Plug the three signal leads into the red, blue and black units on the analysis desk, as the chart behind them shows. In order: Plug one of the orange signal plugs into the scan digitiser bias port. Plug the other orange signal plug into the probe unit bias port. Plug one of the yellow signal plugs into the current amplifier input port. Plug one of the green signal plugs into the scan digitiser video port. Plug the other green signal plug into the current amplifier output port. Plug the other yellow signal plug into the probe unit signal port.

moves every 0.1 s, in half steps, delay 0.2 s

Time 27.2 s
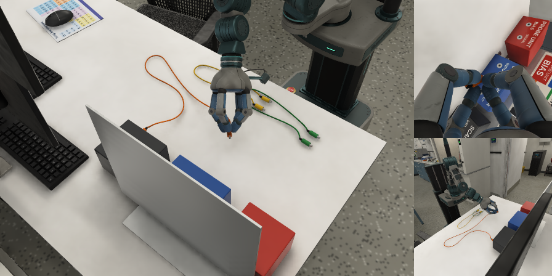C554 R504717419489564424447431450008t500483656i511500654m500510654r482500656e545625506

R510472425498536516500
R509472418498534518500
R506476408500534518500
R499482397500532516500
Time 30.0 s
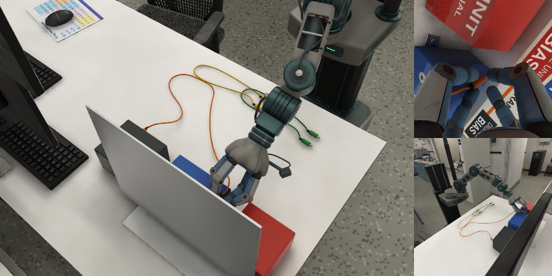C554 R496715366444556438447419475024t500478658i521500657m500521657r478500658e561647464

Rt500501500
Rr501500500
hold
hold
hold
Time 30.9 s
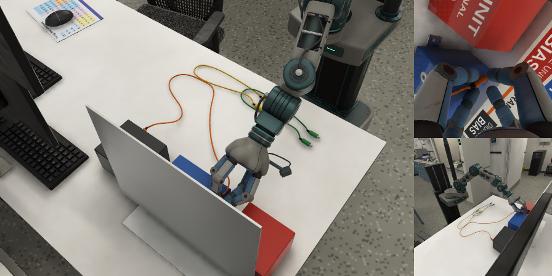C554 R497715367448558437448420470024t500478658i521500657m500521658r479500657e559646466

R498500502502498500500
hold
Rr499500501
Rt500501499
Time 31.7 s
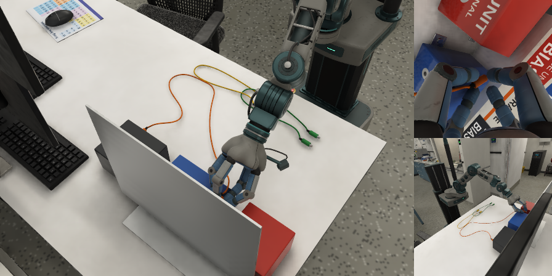C554 R497715367453560435448422465022t500479658i520500657m500520658r480500657e558645467

Ri495500500m500495500
Ri495500500m500495499
Ri495500500m500494500
Ri495500500m500495500
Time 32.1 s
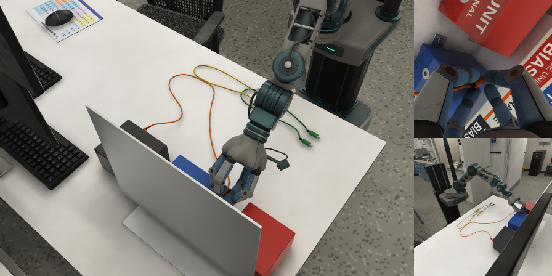C554 R497715367453560435448422465016t500479658i515500657m500515658r480500658e558645467

Ri495500500m500495500
Ri494500500m500495500
Rt500504499i494500497m500493497r505500498
Rt500512494i482500488m500481488r518500491
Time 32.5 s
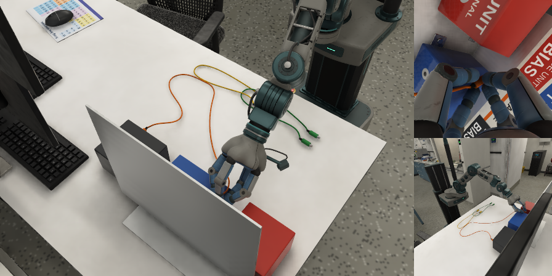C554 R497715367453560435448422465012t500479658i511500658m500510658r480500657e558645467

Rt500519489i471500478m500470478r528500483
Rt500521488i468500476m500468475r530500481
Rr528500482
Rt500519489
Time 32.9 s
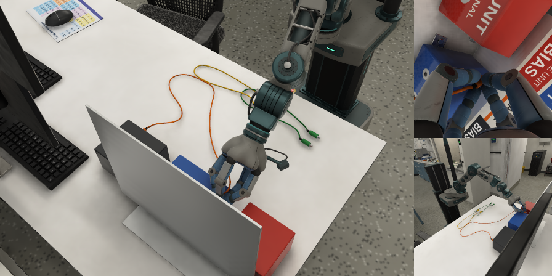C554 R497715367453560435448422465008t500482656i510500657m500508658r483500656e558645467

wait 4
R498494504498504502500
R497490506496508502500
R503482512494514501500
R509478527492518501500
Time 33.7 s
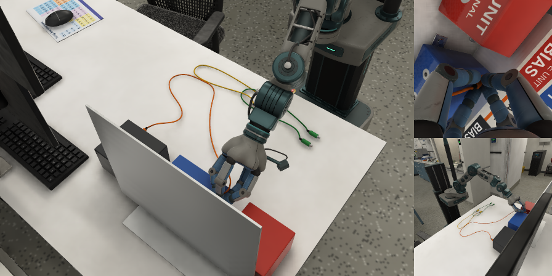C554 R497715367452560436448422466007t500482656i509500657m500508657r483500656e558645467

R521484547490518495500
R537490568489514487500t500516492i472500481m500472480r524500486
R555500568488512481500t500517491i471500479m500471478r526500484
R576510546485512474500t500518490i469500477m500469477r527500483
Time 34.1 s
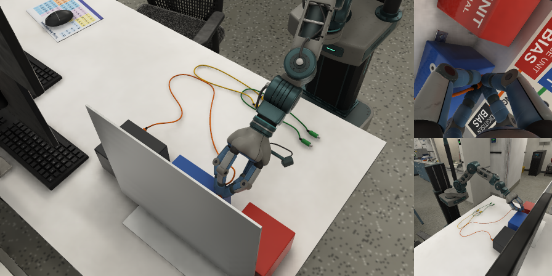C554 R499712373445556438444420477006t500483656i509500657m500508657r484500656e563640469

R589522510485512470500
R592530482485512470500
R592534464485512474500
R591538455486514478500
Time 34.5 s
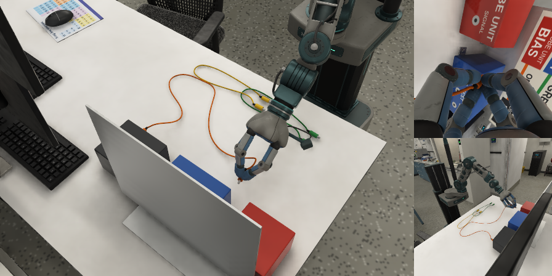C554 R513714383450559437429430491007t500482656i509500657m500508657r483500656e570632476

R584542451485514486500
R574550446484512496500
R558550444485512504500
R540542444489510507500
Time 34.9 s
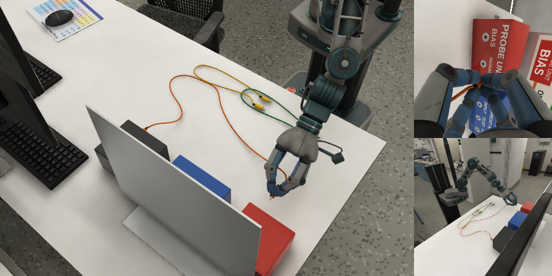C554 R532722374453560435419441505007t500482656i509500657m500508657r483500656e580637468

R517528452491506507500
R494512465
R486502480
R491498493500500500500t500516491i472500480m500472480r524499485
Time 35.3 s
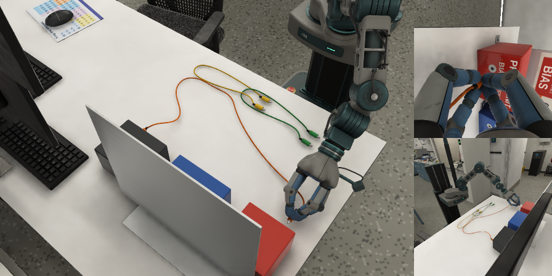C554 R540731362446552434422440516007t500482656i509500657m500508657r483500656e589651456

R498500498t500512494i478500486m500478485r519499490
Rr519499490
Rr519499490
Ri478500485r519499489
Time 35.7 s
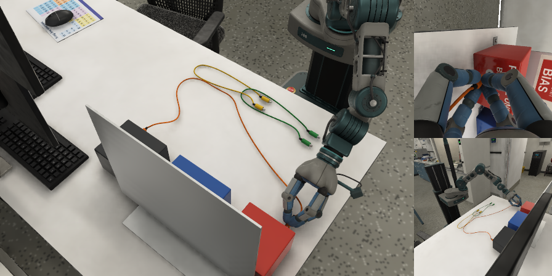C554 R539731360446552434422440516007t500482656i510500657m500508658r483500656e588652455

R498500498496504502500
R495500493494508503500
R495500493494508503500
R494498495496506504500
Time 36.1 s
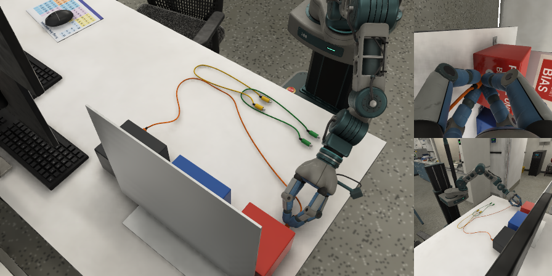C554 R538731360444550434423439519008t500482656i510500657m500508657r483500656e589653454

R493498493
R491498489
R491500491
R491500491
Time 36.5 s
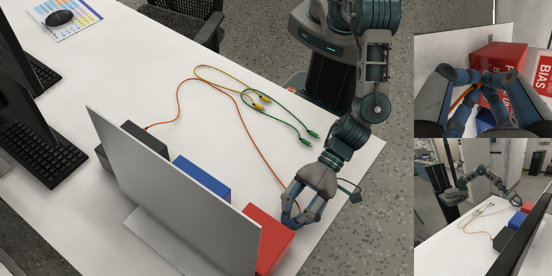C554 R537730358441548435425439523008t500482656i510500657m500508657r483500656e590655453

R493498489t500514493i476500484m500476483r521499488
R491500489t500516492i473500482m500473481r524499486
R489500487t500518490i471500479m500471478r526499483
R488500485t500519489i470500477m500469477r528499482
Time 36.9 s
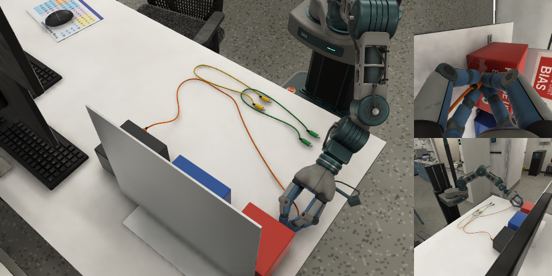C554 R536731357441548435425438523007t500482656i509500657m500508657r483500656e589657453

R486500484r527499483
R486500482i470500478r527499483
R489500487t500518490r527499483
R491498487
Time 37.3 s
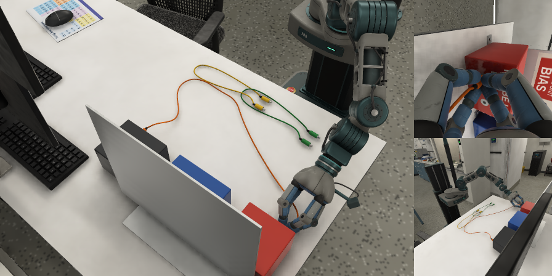C554 R535731356441548435425438523007t500482656i509500657m500508657r483500655e588658452

R495498493
R500498498
R500498498
hold
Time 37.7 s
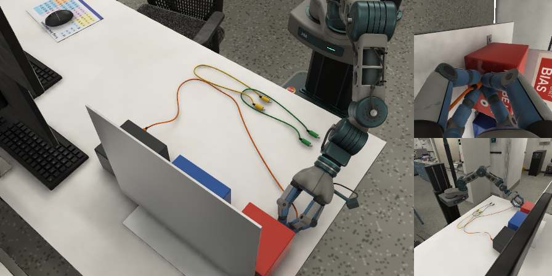C554 R535731356441548435424438523007t500482656i509500657m500508657r483500656e588658452

R498498498
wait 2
R500500500t500510495i484500490m500484490r515500492
Rt500499500i500500499m500499500r501500500
Rt500498500i502500500m500502500r498500500
Rt500496500i503500500m500504500r496500500
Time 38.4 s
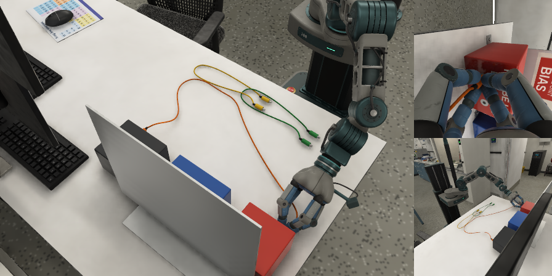C554 R535731356441548435425438523009t500481656i510500657m500509657r483500656e588657452

hold
R504500502i502500500
R513498513t500501500
R521490526t500504500
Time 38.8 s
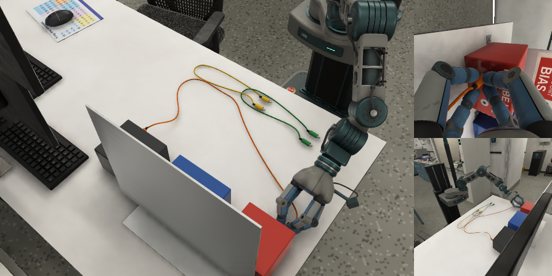C554 R535731356441548435425438523016t500477656i513500657m500513658r479500656e588657452

R532470540t500503500i507500500m500507500r501500500
R535450550t500501501i508500500m500509500r501500501
R529442569504494496500t500499501r500500501
R513450588507486493500r499500501
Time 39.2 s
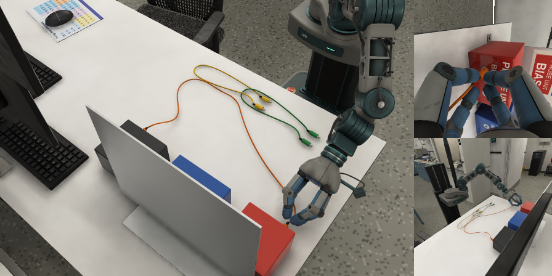C554 R541725364441547434425439523018t500480656i518500657m500517657r479500656e593648457

R487472601511480487500
R468494607514474483500m500501500e435428600
R458506608516470482500e419444602
R456508608516468480500e411456599
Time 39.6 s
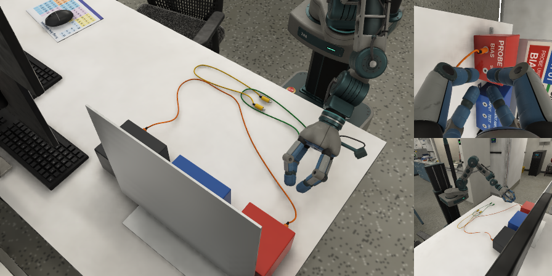C554 R542718381452554431419442511024t500479657i521500657m500521658r479500657e589634471

R454510608516466480500e409468595
R454510608516466480500
R456510608516466480500
R456508606514466479500
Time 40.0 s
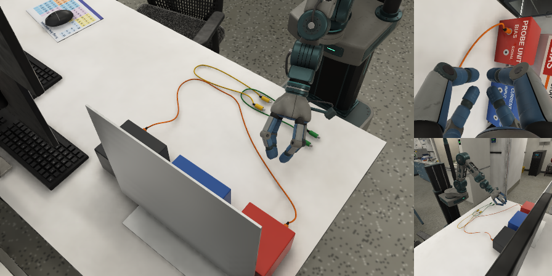C554 R532721406479568430412455483024t500479657i522500657m500522658r479500657e568623495

R456508606514466479500
R456510608514464479500
R456510608516464482500
R455510606516466482500
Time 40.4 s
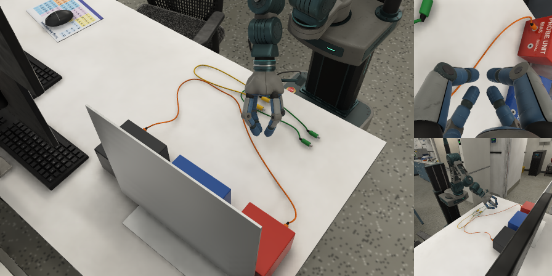C554 R524723429505577436414470458024t500479657i522500657m500522658r479500657e551623509

R456512606516466480500
R456512606514466479500
R457510600514468481500
R462510590514472483500
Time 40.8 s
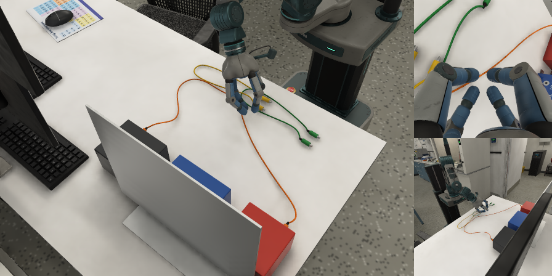C554 R517725448526581447423485439024t500479657i522500657m500522658r479500657e539625516

R470510573511478487500
R476508556507482491500
R486504533505490494500
hold
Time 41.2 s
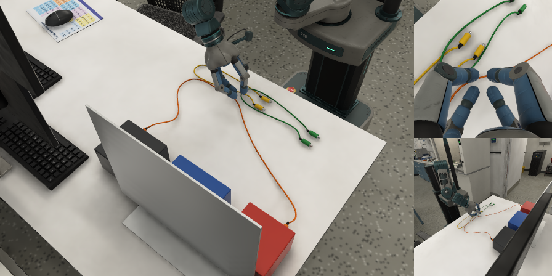C554 R510727467544581461435499424024t500479657i522500657m500522658r479500657e522631522

hold
hold
hold
R523508492496500496500
R548518483493498491500
